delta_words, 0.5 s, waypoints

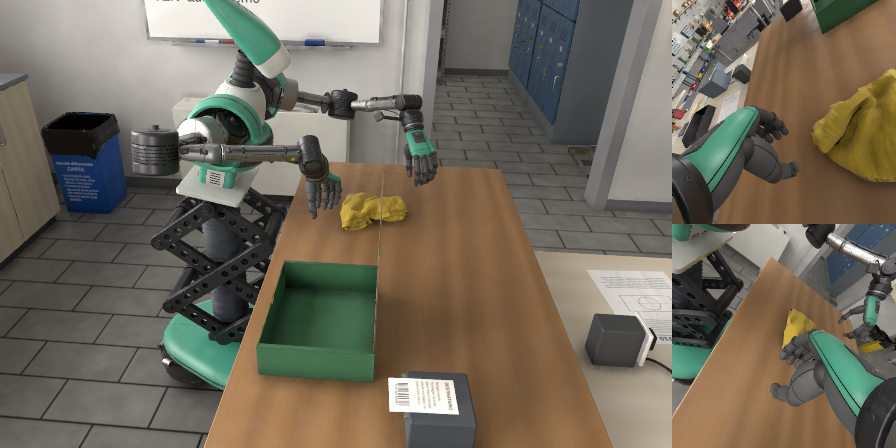R -44 666 1255, -2 100 -1, 26 1 96, 40, tips 14 20 124, 21 75 125, 4 74 125, -13 75 122, -27 77 109. L 237 687 1496, 1 100 0, -29 0 96, 46, tips 15 -16 125, 21 -77 125, 4 -77 125, -13 -78 122, -28 -79 110. Base. Camera 1597, 0 49 87, 100 -1 0

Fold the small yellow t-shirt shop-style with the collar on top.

R right 16 down 9 away 33 cw 8 open 3t501497500i500502500m500502500r500502500l500502500 L right 2 up 8 away 19 tipaway 0t500499500i500500500m500500500r500500500l500500500 B500500500
